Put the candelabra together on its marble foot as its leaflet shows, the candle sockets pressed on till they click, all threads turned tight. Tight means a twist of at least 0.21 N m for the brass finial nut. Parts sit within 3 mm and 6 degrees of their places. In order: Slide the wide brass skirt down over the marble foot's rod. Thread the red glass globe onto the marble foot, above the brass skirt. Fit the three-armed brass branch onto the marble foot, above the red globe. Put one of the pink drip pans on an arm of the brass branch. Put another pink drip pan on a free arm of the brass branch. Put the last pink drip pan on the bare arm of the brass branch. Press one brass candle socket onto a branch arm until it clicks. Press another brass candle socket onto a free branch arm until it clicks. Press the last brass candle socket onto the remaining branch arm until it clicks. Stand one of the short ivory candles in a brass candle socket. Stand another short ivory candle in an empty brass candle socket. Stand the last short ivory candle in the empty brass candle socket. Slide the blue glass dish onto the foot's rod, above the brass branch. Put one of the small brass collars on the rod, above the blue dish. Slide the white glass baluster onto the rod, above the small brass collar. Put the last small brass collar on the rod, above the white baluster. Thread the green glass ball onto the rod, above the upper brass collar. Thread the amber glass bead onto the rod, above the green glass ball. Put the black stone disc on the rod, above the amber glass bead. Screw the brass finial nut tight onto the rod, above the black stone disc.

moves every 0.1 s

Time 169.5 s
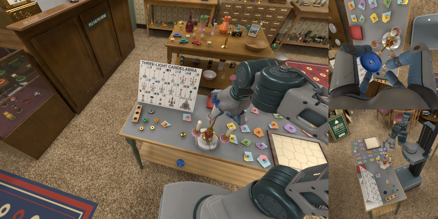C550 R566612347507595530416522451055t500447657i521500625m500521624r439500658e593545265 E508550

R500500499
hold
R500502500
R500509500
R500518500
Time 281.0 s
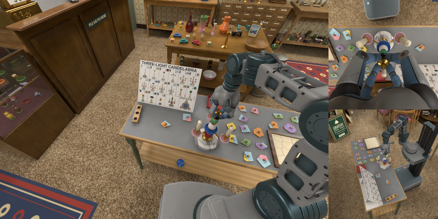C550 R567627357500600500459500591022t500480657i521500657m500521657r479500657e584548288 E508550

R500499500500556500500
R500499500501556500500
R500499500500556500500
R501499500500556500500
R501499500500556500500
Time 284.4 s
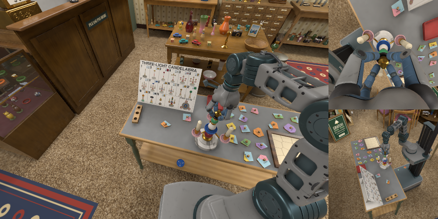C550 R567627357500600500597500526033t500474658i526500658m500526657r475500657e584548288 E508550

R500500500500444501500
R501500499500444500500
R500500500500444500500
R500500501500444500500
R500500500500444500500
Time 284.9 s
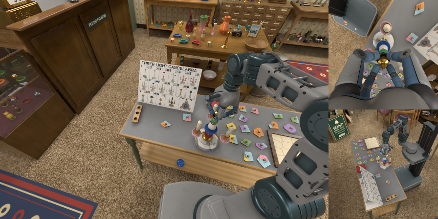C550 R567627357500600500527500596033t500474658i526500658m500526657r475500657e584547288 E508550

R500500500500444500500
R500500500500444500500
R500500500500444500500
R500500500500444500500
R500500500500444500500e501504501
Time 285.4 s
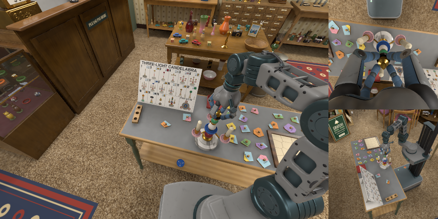C550 R567627357499600500431500573033t500474658i526500658m500526657r475500657e584547288 E508550

R500500500500444500500
R500500499500443500500
R499500501501443500500
R500500501501444500500
R500500499500444500500
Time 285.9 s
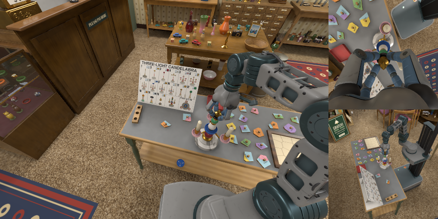C550 R567627357499600500403499478033t500474658i526500658m500526657r475500657e584548288 E508550

R500500499500444499500
R500500500500444499500
R500500500500444500500
R500500500500444500500
R500500500500444500500
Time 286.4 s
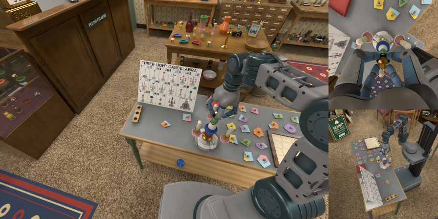C550 R567627357500600500460500408033t500474658i526500658m500526657r475500657e584547288 E508550

R500500500500456500500
R500500500500478500500
hold
hold
Rt500506500i494500500m500495501r505500500
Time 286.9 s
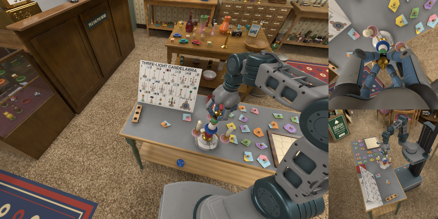C550 R567627357500600500499500400033t500474658i526500658m500526657r475500657e584547288 E508550

Rm500490501
Rt500506500i494500500m500493500r505500500
Rt500501500i494500500m500497500r501500500
Rt500505498i495500498m500495497r506500498
Rt500508496i490500495m500489494r511500495
R500500500500504500500i490500494
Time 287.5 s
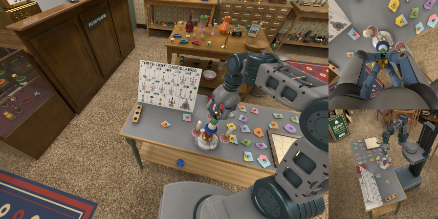C550 R567627357500600500499500400023t500479658i520500658m500521658r478500658e584547288 E508550

R500500500500523500500
R500499500500544500500
R500499500500554500500t500508496i490500495m500489495e502503499
R500499500500556500500i488500494m500488494r512500494
R500499500500556500500t500509496i487500494m500486494r513500494
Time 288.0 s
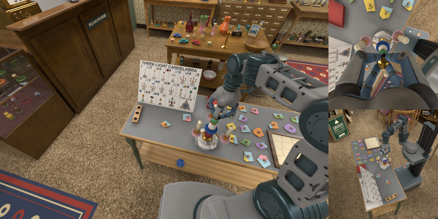C550 R567627357500600500432500427022t500479658i520500657m500521658r479500658e584548288 E508550

R500499500500556500500m500485493r514500493
R500499500500556500500
R500499500500557500500
R500499500500557500500
R500499500500556500500
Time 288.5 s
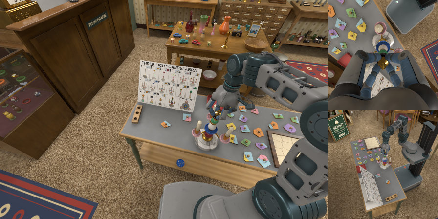C550 R567627357500600500402500522022t500479657i520500657m500520658r479500657e584548288 E508550

R501499500500556500500
R501499500500556500500e501503501
R501499500500556500500
R501499500500556500500
R501499500499557500500
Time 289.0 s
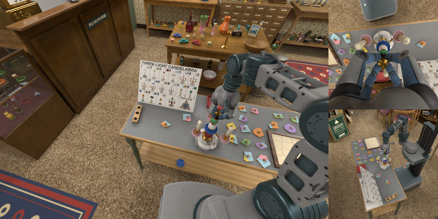C550 R567627357500600500468500595022t500479657i520500657m500520658r479500657e584548288 E508550

R501499500500557500500
R501499499500556500500
R500499499500556500500
R500499499500556500500
R501498499500556500500
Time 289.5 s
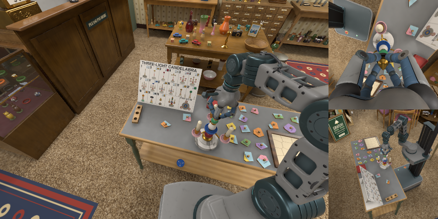C550 R567627357500600500565500576022t500479657i520500657m500520658r479500657e584547288 E508550

R500498499500556500500
R500499499500556500500e501502499
R500499499500557500500
R500498499500557500500
R500499500500556500500i486500493m500486493
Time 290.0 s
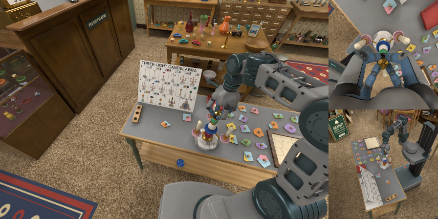C550 R567627357500600500600500492022t500479658i520500657m500520658r479500657e584548288 E508550

R500498499500556500500
R500498499500556500500
R500498500500552500500
R500498500500533500500
R500498500500513500500
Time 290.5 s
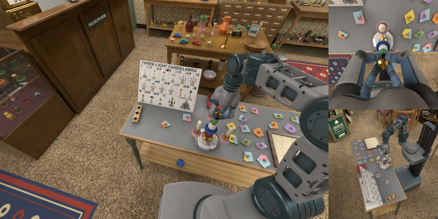C550 R567627357500600500550500413022t500479658i520500657m500520658r479500657e584547288 E508550

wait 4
R500497500
hold
hold
Rt500505498i493500497m500493497r507500497
Rt500499500i501500500m500499500r501500500
Rt500498500i502500500m500502500r498500500
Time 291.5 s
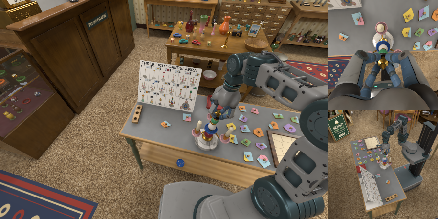C550 R567627357500600500546500411024t500478658i521500658m500522658r478500658e584547288 E508550

R500497499t500496500i504500500m500504500r496500500
hold
Rt500497500i503500500m500503500
hold
hold
R500500500500488500500
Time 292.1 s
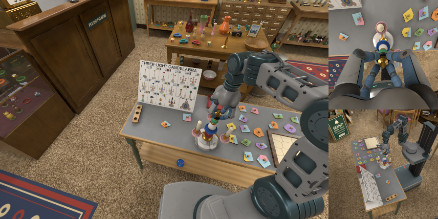C550 R567626357500600500546500411033t500474658i525500658m500526658r474500658e584547288 E508550

R500500500500466500500e501504501
R500500500500450500500
R500500500500445500500
R499500501501445500500
R499500501500445500500
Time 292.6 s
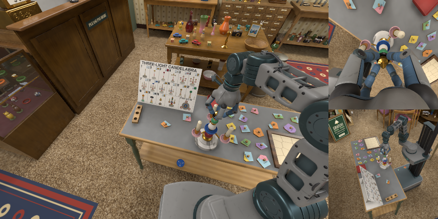C550 R567627357500600500593500464033t500474658i526500658m500526658r474500658e584548288 E508550

R500500499500445500500
R500500500500444500500
R500500500500444500500
R500500500500445500500
R500500500500445500500
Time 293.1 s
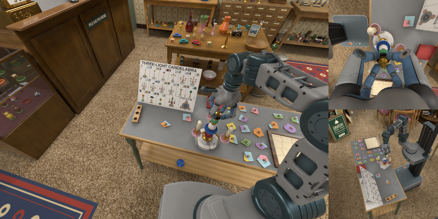C550 R567627357500600500573500568033t500474658i526500658m500526658r474500658e584547288 E508550

R500500500499445500500
R500500500499445500500
R500500500500445500500
R500500500500445500500
R500500500500445500500e501504501
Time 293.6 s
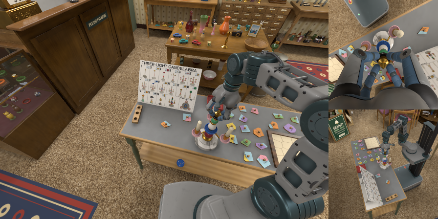C550 R567627357500600500480500598033t500474658i526500658m500526658r474500658e584547288 E508550

R500500501500444500500
R500499499500444500500
R500500500500445500500
R500500501500445500500
R500500500500445500500
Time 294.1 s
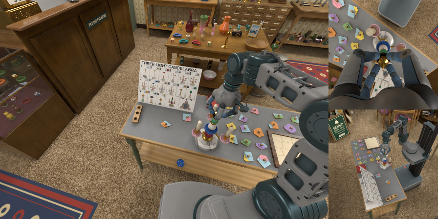C550 R567626357500600500406500534033t500474658i526500658m500526658r474500658e584548288 E508550

R499500500500445500500
R499500500500457500500
R500500500500478500500
hold
hold
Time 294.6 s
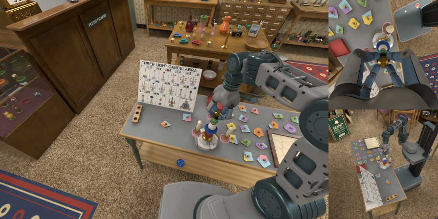C550 R567627357500600499403500475033t500474658i526500658m500526658r474500658e584548288 E508550

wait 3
R501501500
hold
R500501500
hold
hold
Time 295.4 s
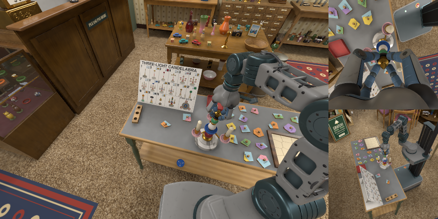C550 R567627357500600500403500475033t500474658i526500658m500526658r474500658e584548288 E508550

Rt500507500i494500500m500493500r507500500
Rt500513500i488500500m500487500r513500500
Rt500506499i495500499m500495499r505500499
Rt500506496i489500495m500489494r510500495
Rt500514490i477500486m500476485r522500486
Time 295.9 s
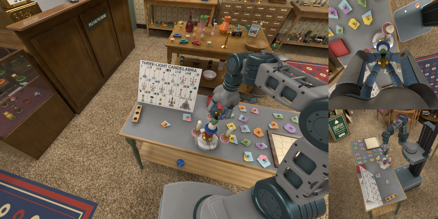C550 R567627357500600499403500475023t500479658i521500658m500521658r479500658e584548288 E508550

Rt500521487i468500479m500467478r532500479
R500499500501504500500r530500480
R500499500501522500500t500519489m500469480
R500499500500542500500
R500499500500552500500
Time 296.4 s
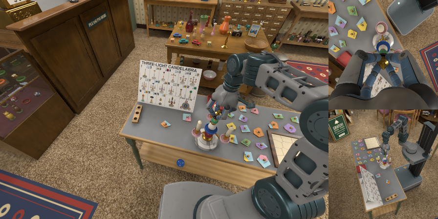C550 R567627357500600500401500516021t500480656i520500657m500520657r480500657e584547288 E508550

R500499500500553500500
R500498500500554500500e501503500
R500498500500554500500
R500499500500554500500
R500499500500554500500
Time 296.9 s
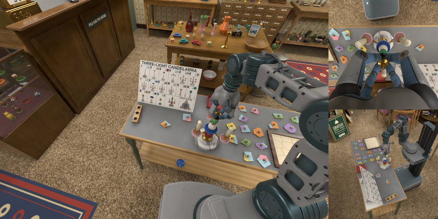C550 R567627357500600500459500591021t500480656i520500657m500520657r480500657e584548288 E508550

R500498500500554500500
R500498500500553500500
R500498500500553500500
R500498500500554500500
R500498500500554500500
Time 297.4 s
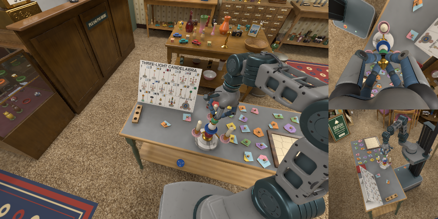C550 R567627357500600500554500584021t500480656i520500657m500520657r480500657e584547288 E508550

R500498500500554500500
R500498500500554500500e501503500
R500498500500554500500
R500498500500554500500
R500498500500551500500
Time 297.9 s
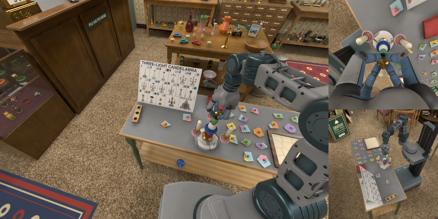C550 R567627357500600500599500512021t500480656i520500657m500520657r480500657e584548288 E508550

R500498500500533500500
hold
hold
hold
R500498500500523501500
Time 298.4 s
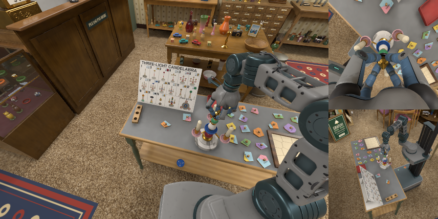C550 R567627357500600500598500480021t500480656i520500657m500520657r480500657e584548288 E508550

R500498500500543500500
R500498500500533500500
R500498500500513500500
Rt500518491
hold
hold
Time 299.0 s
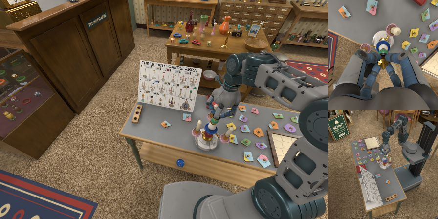C550 R567627357500600500584500446021t500480657i520500657m500520657r480500657e584548288 E508550

hold
R500497500
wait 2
R500496500t500510495i483500491m500483491r516500491
Rt500499500i501500500m500499500r501500500
Rt500498500i502500500m500502500r498500500
R500495500t500496500i504500500m500504500r496500500
R500489500t500490500i511500500m500511499r490500499
R499481500t500487500i513500500m500514499r486500499
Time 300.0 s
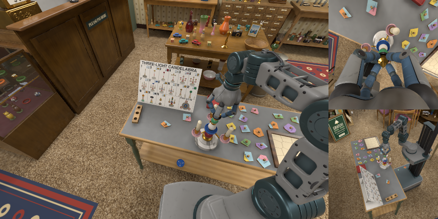C550 R567625357500600500584500445032t500474657i525500658m500525658r475500657e584547288 E508550

R498474500t500491501i510500500m500510500r490500500
R495473501m500505500
R482477505
R466483509500500500500
R458490511
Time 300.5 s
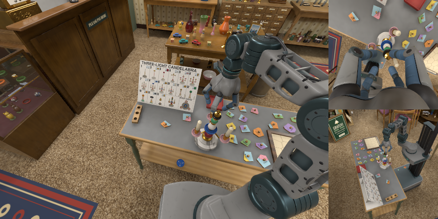C550 R562613358500600500584500445051t500465658i535500658m500535657r465500657e581547290 E508550

R460494511
R470496509
R480498506
R490499502
hold
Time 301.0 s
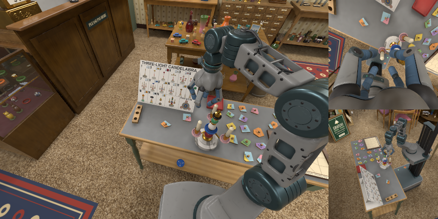C550 R546610362500600500584500445051t500465658i535500658m500535657r465500657e576548297 E508550

hold
R500500500
hold
hold
R500501500e502504500
hold
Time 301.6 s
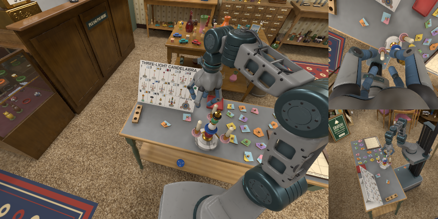C550 R545610362500600500584500445051t500465658i535500658m500535657r465500657e576548297 E508550

hold
hold
hold
R501500500
hold
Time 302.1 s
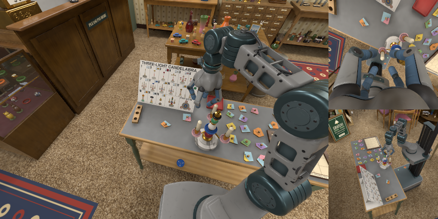C550 R545611362500600500584500445051t500465658i535500658m500535657r465500657e576549297 E508550

hold
hold
hold
hold
hold
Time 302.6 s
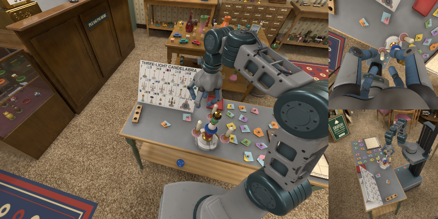C550 R545611362500600500584500445051t500465658i535500658m500535657r465500657e576549297 E508550

hold
hold
hold
hold
hold
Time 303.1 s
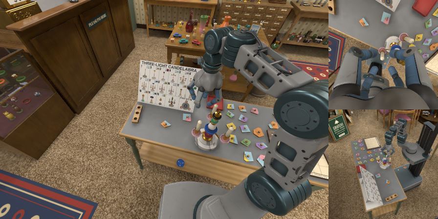C550 R545611362500600500584500445051t500465658i535500658m500535657r465500657e576549297 E508550

done
